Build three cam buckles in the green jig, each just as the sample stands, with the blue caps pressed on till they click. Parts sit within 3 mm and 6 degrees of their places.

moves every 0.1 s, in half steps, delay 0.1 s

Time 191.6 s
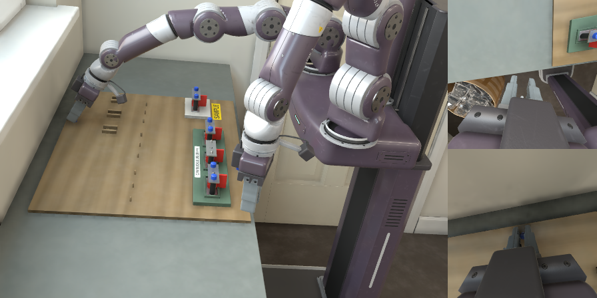C531 R408681580450587498497500600013e500605587 L527653454500600500531500595024e556538479

R502462501
R506432499500498500500
R514410497500494500500
R546416483500484500500
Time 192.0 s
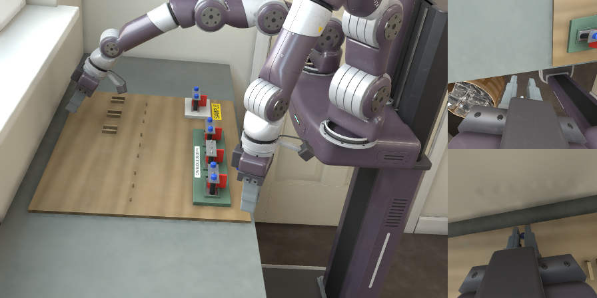C531 R408670579449586498495500600013e501597587 L527653454500600500531500595024e556538479

R578438468500474500500
R601464462499466497500
R610486460499462497500
R611496458499458497500
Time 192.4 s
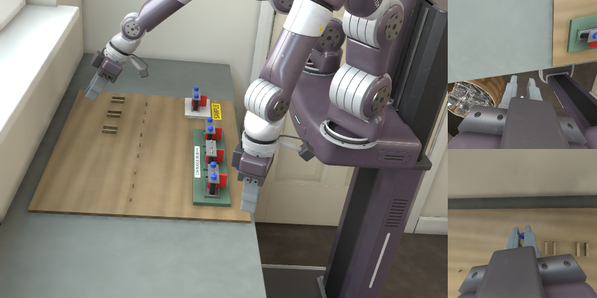C531 R425659572451586487475500597013e509573587 L527653454500600500531500595024e556538479

R611500458501454498500
R612500456501452498500
R612500456499452497500
R612500456499450497500e551478501
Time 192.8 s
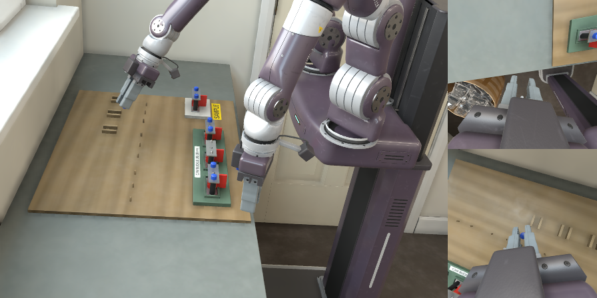C531 R449659562458586472444499583013e521562586 L527653454500600500531500595024e556538479

R613500457498450499500
R613500457498452499500
R615500458499452497500
R615500458499454497500
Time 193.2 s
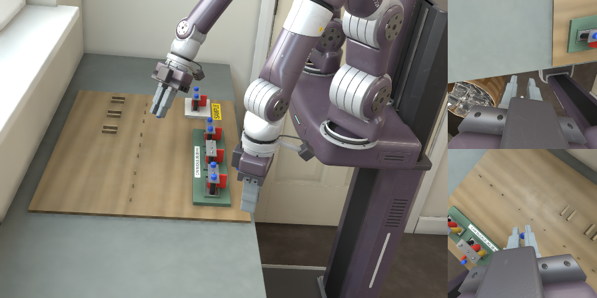C531 R474659552471586459418499557013e534558586 L527653454500600500531500595024e556538479

R613500457499458497500
R604500461499464497500
R593504468498472499500
R576508476498480499500e524494491 Le502500501
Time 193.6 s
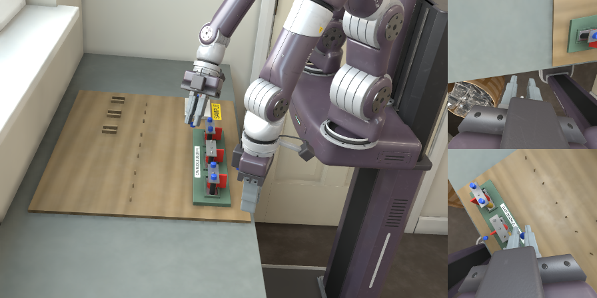C531 R497660543484587452405500532013e545555584 L527653454500600500531500595024e556538479

R558512482500486500500e511496490
R537514490501490498500e503502492
R517512496e496504495
R507508500e495504497
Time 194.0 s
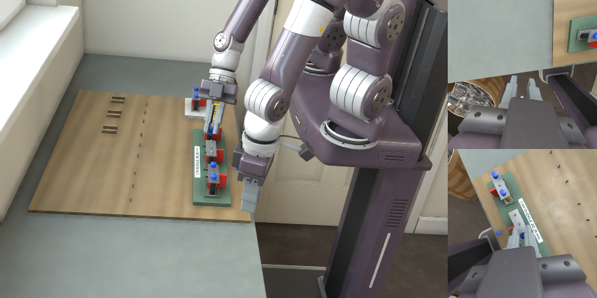C531 R507662540489587451403500523013e549555583 L527653454500600500531500595024e556538479

Re498502499
R502498501
hold
hold
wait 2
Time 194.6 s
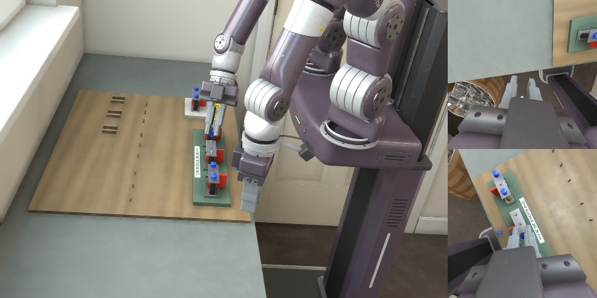C531 R508663540489587451403500522013e548555582 L527653454500600500531500595024e556538479

R501504498499500502500
R499512497
R498514499
R502516501
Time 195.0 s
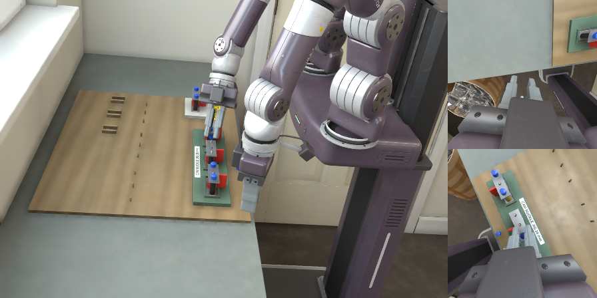C531 R507665539489586451403500522013e548556582 L527653454500600500531500595024e556538479

R502512501499500502500
R502508501
hold
hold
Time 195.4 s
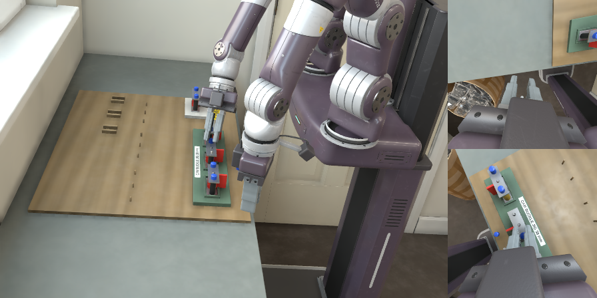C531 R507667539488586451403499522013e547559582 L527653454500600500531500595024e556538479

R502500501500500500511
hold
hold
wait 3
R502486501502500501504
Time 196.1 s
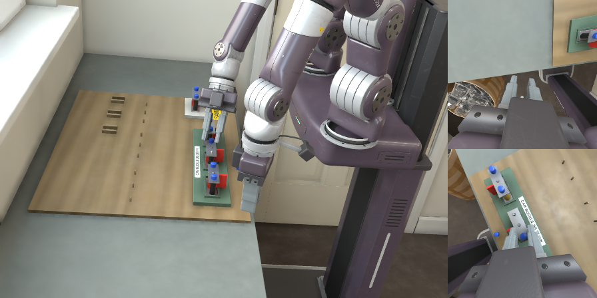C531 R507667539488586451403499522024e547559582 L527653454500600500531500595024e556538479

R507474500506500499500
R528470496520500494500
R549472490534500491500
R554484489539500491500
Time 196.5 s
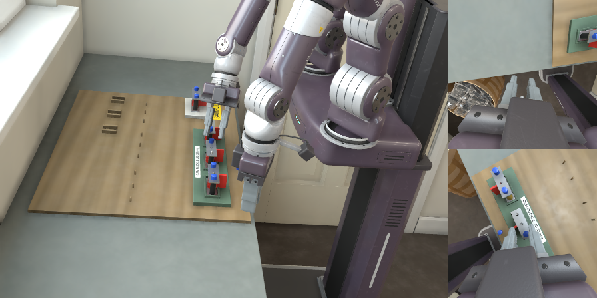C531 R510663539490590457403500523028e548553580 L527653454500600500531500595024e556538479

R552500488539500491500
R552508488537500490500e488478424 Le502500501
R549518490533500492500
R541524495528500494500
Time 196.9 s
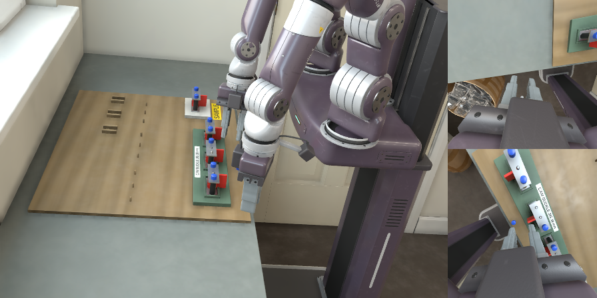C531 R521662536497599485403500523028e546543565 L527653454500600500531500595024e556538479

R527524498518500494500
R512520500508500498500
R503510502
hold
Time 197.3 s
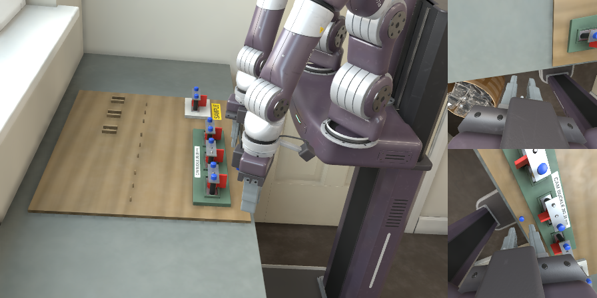C531 R527667534500600500403500523028e545547556 L527653454500600500531500595024e556538479

hold
hold
hold
R502512501
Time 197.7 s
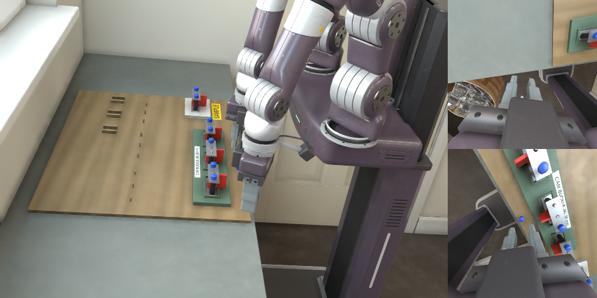C531 R527668534500600500403500523028e545547556 L527653454500600500531500595024e556538479

R502526501
R501540498
R501550498
R503548499
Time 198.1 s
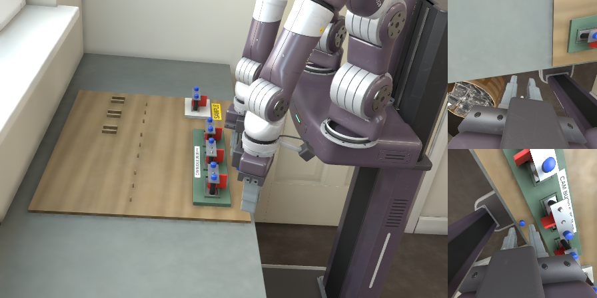C531 R527675534500600500403500523028e543551552 L527653454500600500531500595024e556538479

R502540501
R502526501
R502516501
hold
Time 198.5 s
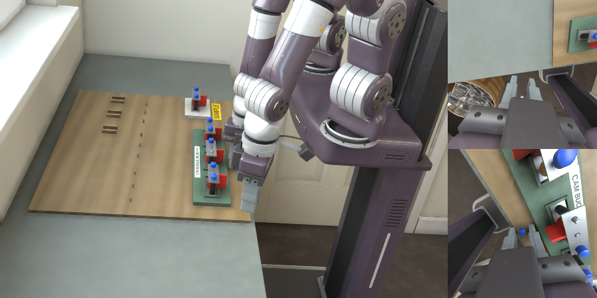C531 R527683534500600500403500523028e539559548 L527653454500600500531500595024e556538479

hold
hold
R501498503500500500472
hold
hold
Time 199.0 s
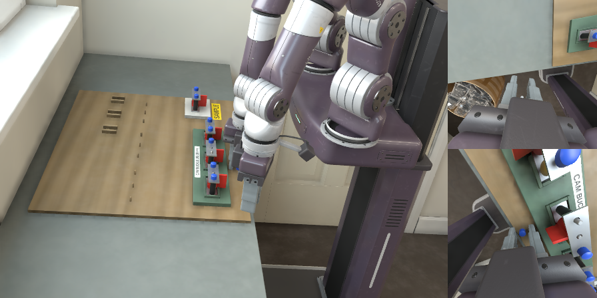C531 R527684534500600500403500523014e539559548 L527653454500600500531500595024e556538479

hold
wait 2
R502486501
R502468501
R502444501
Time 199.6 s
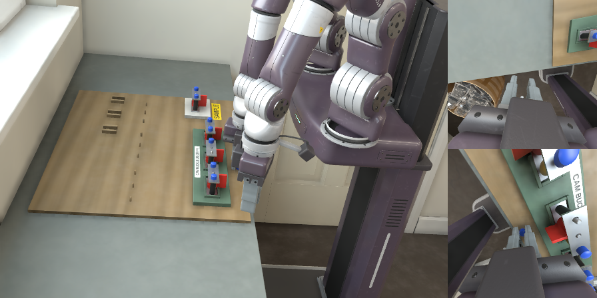C531 R527682534500600500403500523013e539558548 L527653454500600500531500595024e556538479

R499424502
R482416496
R461424487
R444456480501500498500
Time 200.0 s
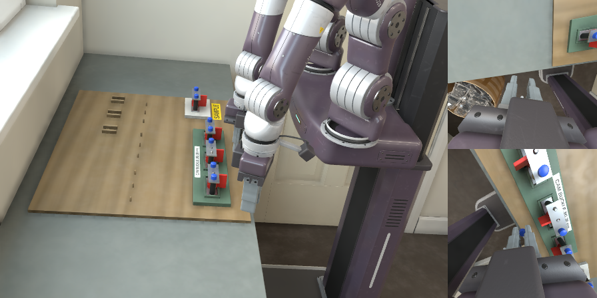C531 R525667533499600500403500523013e545547556 L527653454500600500531500595024e556538479

R435484476
R442498480
R455500486
R470500491
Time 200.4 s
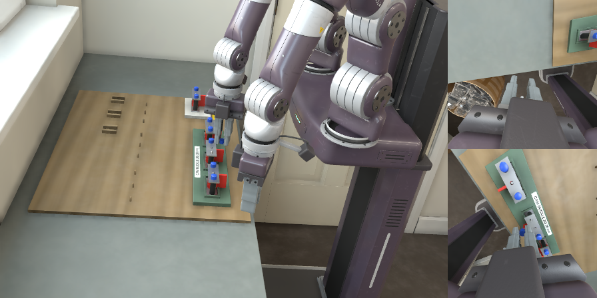C531 R513662529501600500403501523013e541548557 L527653454500600500531500595024e556538479

R483500497
hold
hold
R502498501
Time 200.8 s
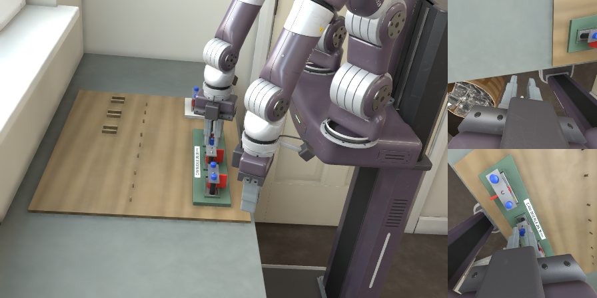C531 R508662527500600500403500523013e538550556 L527653454500600500531500595024e556538479

hold
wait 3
R502506504
R503512507
R504518509499498502500
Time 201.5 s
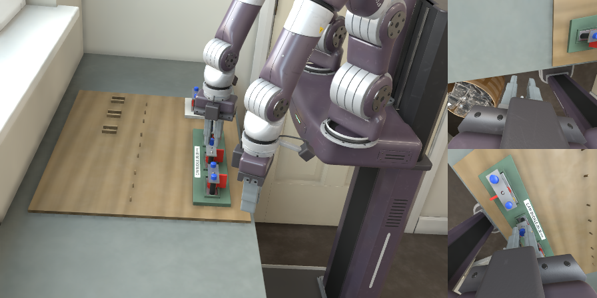C531 R508662527500600500403500523013e538550556 L527653454500600500531500595024e556538479

R504520509
R503520507
R501518503
R502512501
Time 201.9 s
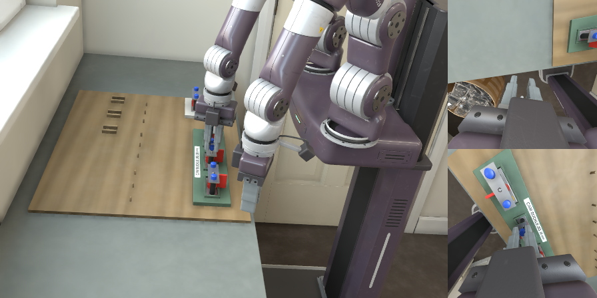C531 R508667528500600500402500522013e537552555 L527653454500600500531500595024e556538479

R502508501
hold
hold
R502500501499500502511
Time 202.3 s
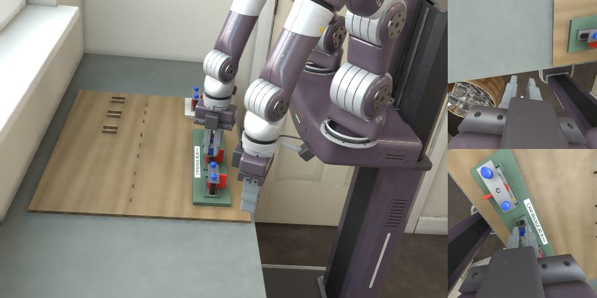C531 R508669528500600500402500522013e536554554 L527653454500600500531500595024e556538479

hold
hold
hold
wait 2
R502484501
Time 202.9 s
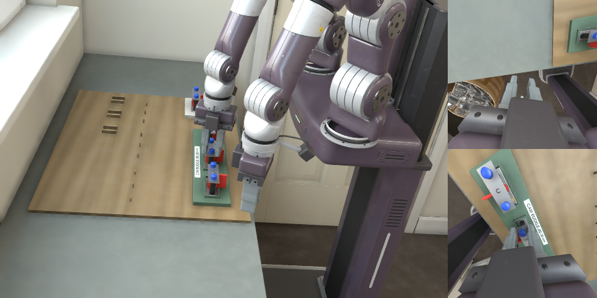C531 R508669528499600500402499522024e536554554 L527653454500600500531500595024e556538479

R501472494
R505472465
R505476435501500498500
R505482416
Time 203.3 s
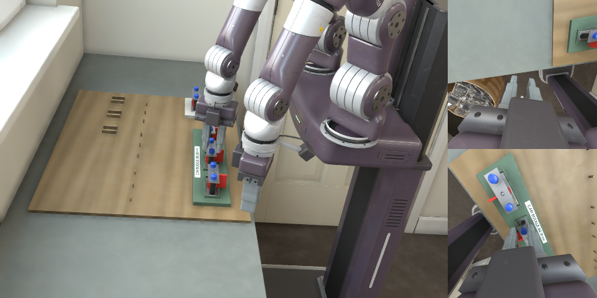C531 R508665525499600499402499522024e538552554 L527653454500600500531500595024e556538479

R505490412
R505492423498502499500
R505494439
R504496460
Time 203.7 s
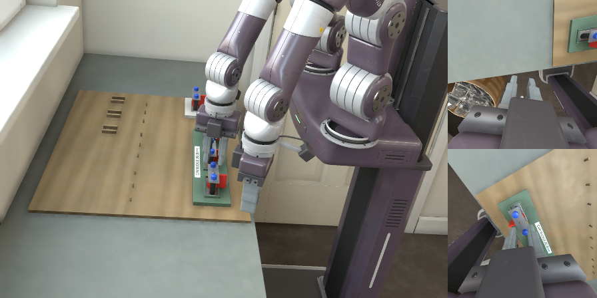C531 R509662506500600501403500523024e540557545 L527653454500600500531500595024e556538479

R503496476
R502498489
hold
hold
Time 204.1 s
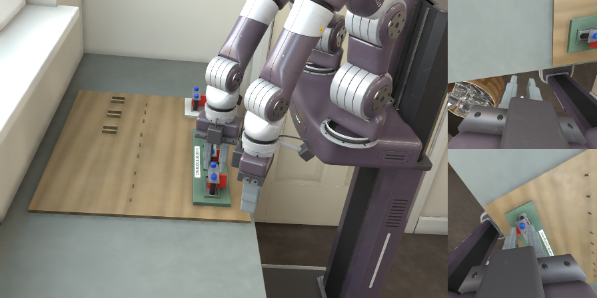C531 R509662500500600500403500523024e541560542 L527653454500600500531500595024e556538479

hold
hold
R502506501500500500476
R501514503
R502518504
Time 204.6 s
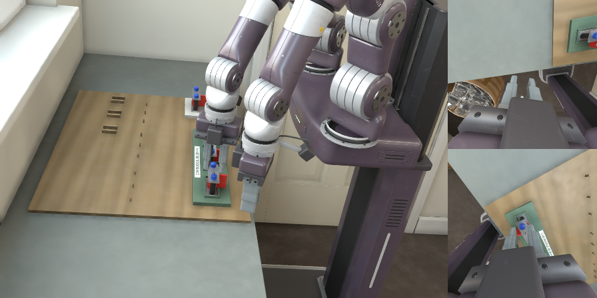C531 R509662499500600500403500523020e540560542 L527653454500600500531500595024e556538479

R503520502
R502518501
R502516501
R502518504
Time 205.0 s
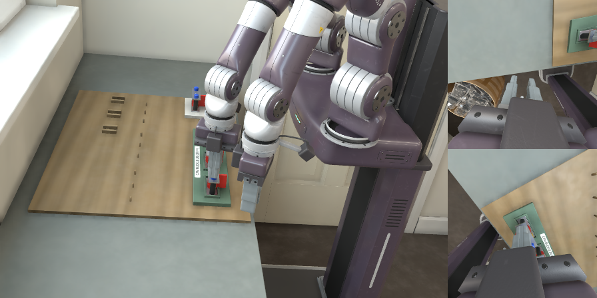C531 R509667499500600500403500523000e539563541 L527653454500600500531500595024e556538479

R502524504
R502524504
hold
hold
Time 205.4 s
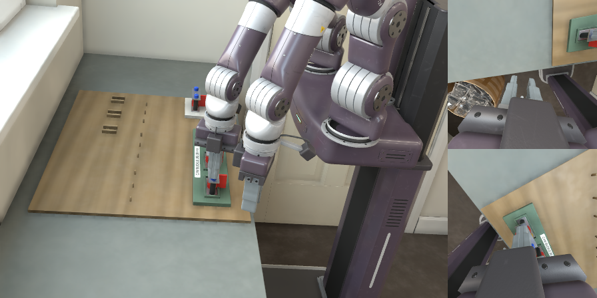C531 R509667499500600499403500523000e539563541 L527653454500600500531500595024e556538479

R502504504
R502488508
R500482535
R499482563
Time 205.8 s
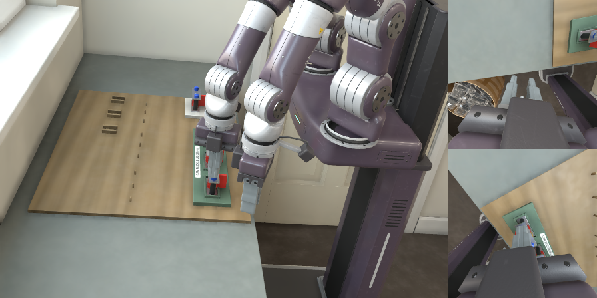C531 R509666501500600500403500523000e540563541 L526653454500600500531500595024e556538479

R500496564
R502510546
R501516524
R499516509
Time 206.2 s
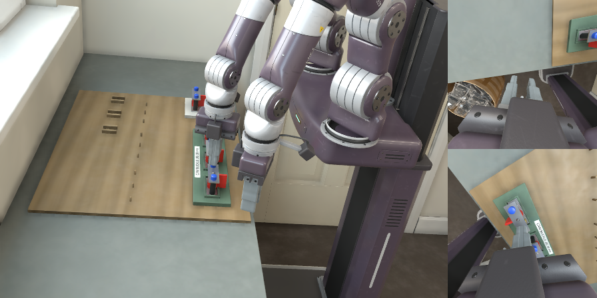C531 R509666512500600500403500523000e539557547 L527653454500600500531500595024e556538479

R501518503
R502524504
R501524503
hold
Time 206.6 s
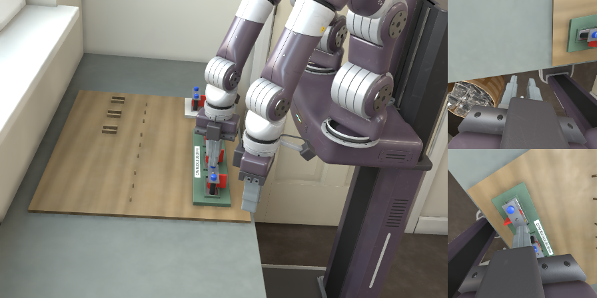C531 R509667512500600499403500523000e538558547 L527653454500600500531500595024e556538479

hold
R501502506
R502482513
R497478543
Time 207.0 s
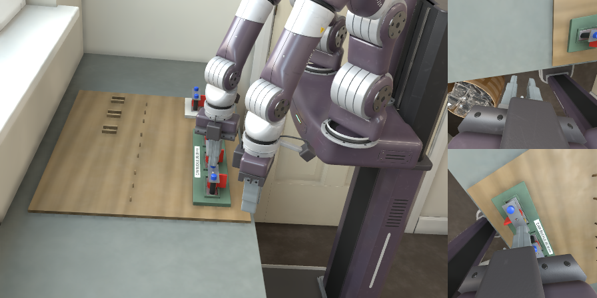C531 R509667513500600500403500523000e538558547 L527653454500600500531500595024e556538479

R496486571
R500500573
R499512556
R500516531
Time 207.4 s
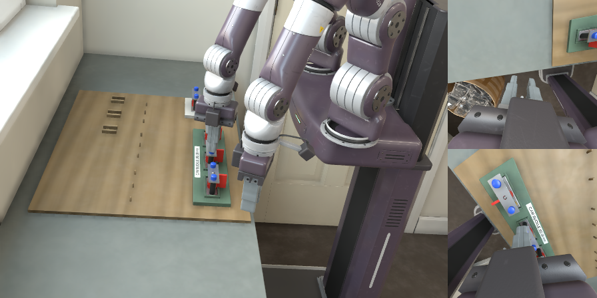C531 R508665526500600499403500523000e538552554 L527653454500600500531500595024e556538479

R501516510
R502516501
R503524502
hold
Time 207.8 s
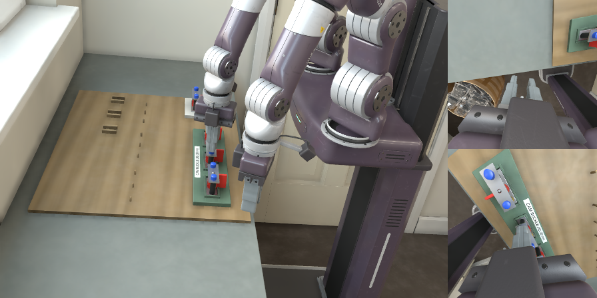C531 R508667528500600500403500523000e536553555 L527653454500600500531500595024e556538479

hold
hold
R501504503
R500486507
R501480533
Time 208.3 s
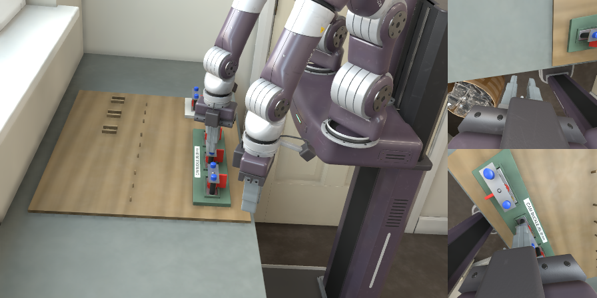C531 R508667528500600500403500523000e537553555 L527653454500600500531500595024e556538479

R500482561
R500498561
R499512547
R499516525
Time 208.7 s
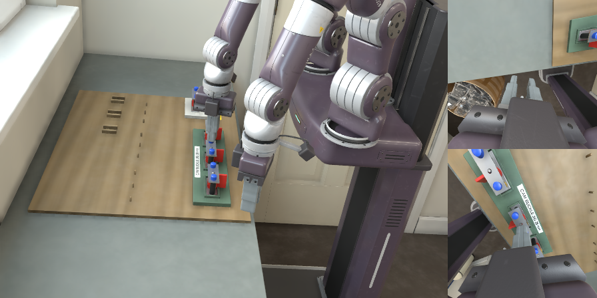C531 R508665538500600500403500523000e537549561 L527653454500600500531500595024e556538479

R502516508
R503518502
R503524502
hold
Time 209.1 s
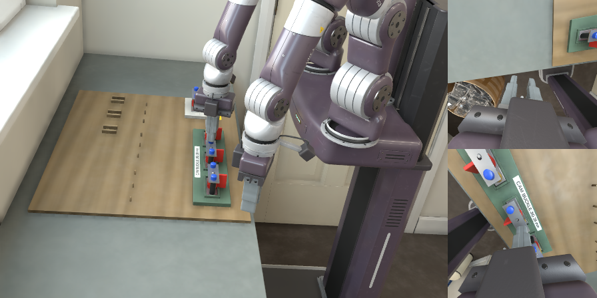C531 R507667541500600500403500523000e535550562 L527653454500600500531500595024e556538479

hold
hold
R502500504
R503482511
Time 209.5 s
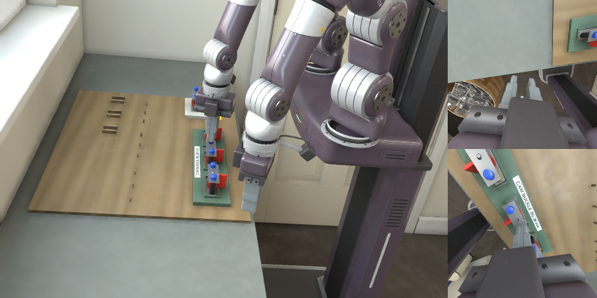C531 R508667541500600500403500523000e535550562 L527653454500600500531500595024e556538479

R500478542
R498484572
R500500573
R501514555
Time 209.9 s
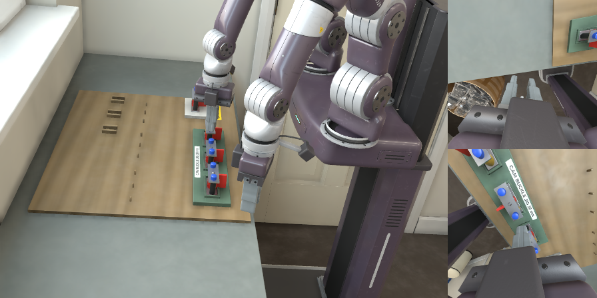C531 R507664552500600500403500523000e536547568 L527653454500600500531500595024e556538479

R501518529
R501518510
R501518503
R502524504
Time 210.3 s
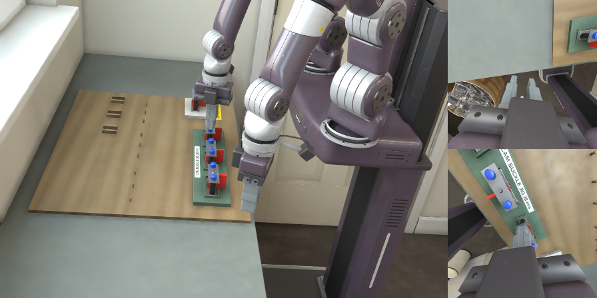C531 R507667557500600500403500523000e534547571 L527653454500600500531500595024e556538479

R502524504
hold
hold
R501504503
R502486508
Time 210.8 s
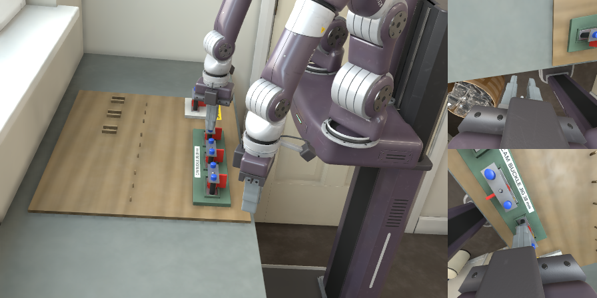C531 R507667557500600500403500523000e533548571 L527653454500600500531500595024e556538479

R500478535
R498482560
R501498559
R502512546
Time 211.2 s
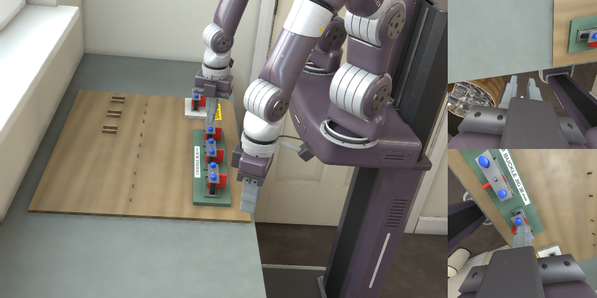C531 R507664564500600500403500523000e535545576 L527653454500600500531500595024e556538479

R500518526
R499518509
R501516503
R502522501
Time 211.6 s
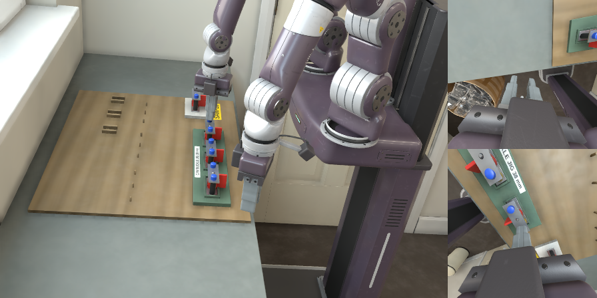C531 R507667570500600500403500523000e532546579 L527653454500600500531500595024e556538479

R502524501
R501522503500500500500
hold
hold
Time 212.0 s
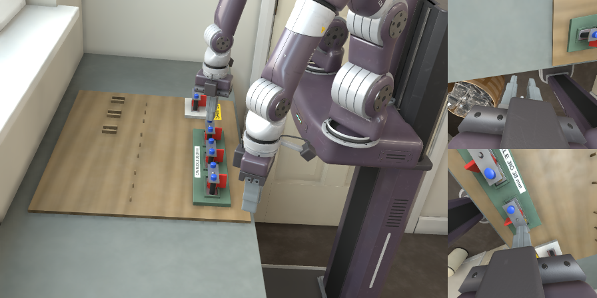C531 R507667570499600500403499523000e532547579 L527653454500600500531500595024e556538479

R501506503
R502488508498504499500
R507468535500514500500
R513456560500522500500
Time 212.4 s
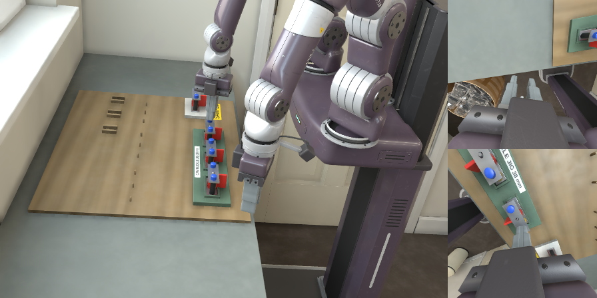C531 R507666571500600500403500524000e533546580 L527653454500600500531500595024e556538479

R515470544500516500500
R508490517
hold
hold
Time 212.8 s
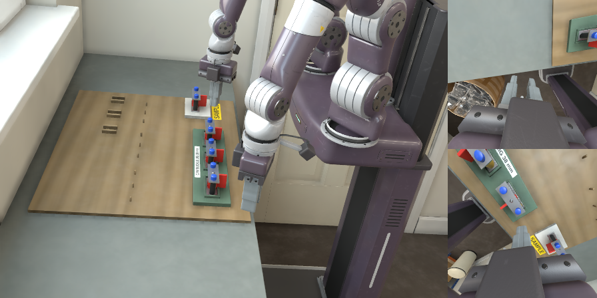C531 R509661579500600500406500534000e538541586 L527653454500600500531500595024e556538479

hold
hold
R512492550500522500540
R521486595500542500540
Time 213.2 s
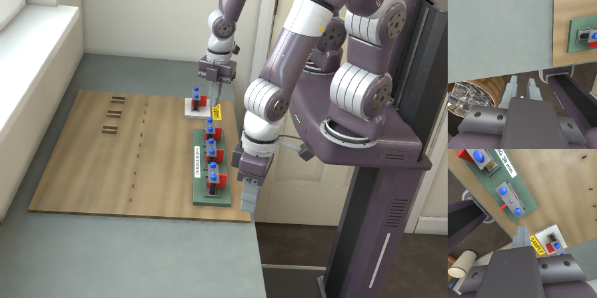C531 R508661579500600500406500534000e538541586 L527653454500600500531500595024e556538479

R526484610500548500540
R527484613500552500524
R528484611502552501500
R527484608503552499500
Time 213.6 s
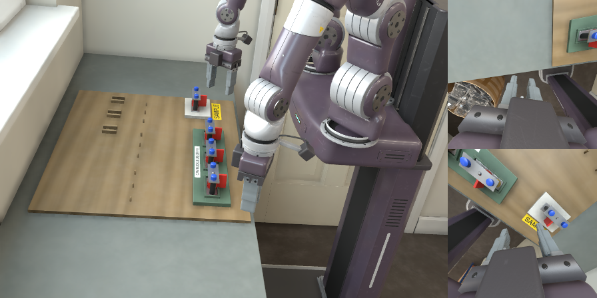C531 R513657602500600499424501565060e543537599 L527653454500600500531500595024e556538479

R527486608504548498500
R524486609503542499500
R523486596503534499500
R518488577503524499500
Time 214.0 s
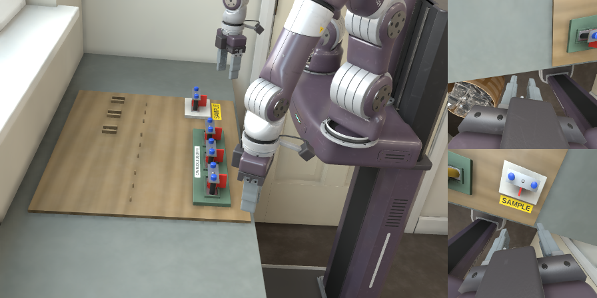C531 R519654625499600499451501587060e548536611 L527653454500600500531500595024e556538479

R512494552503514499500
R509496531
R505496515
R501498506
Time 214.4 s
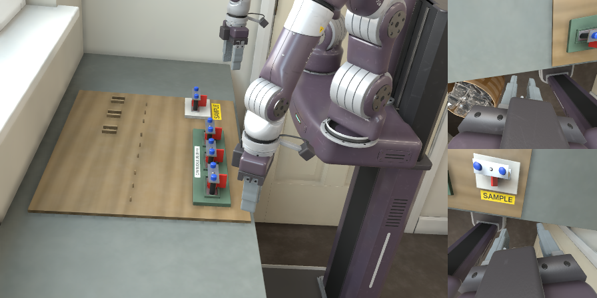C531 R522653638499600500462500593060e551536617 L527653454500600500531500595024e556538479

hold
hold
hold
hold
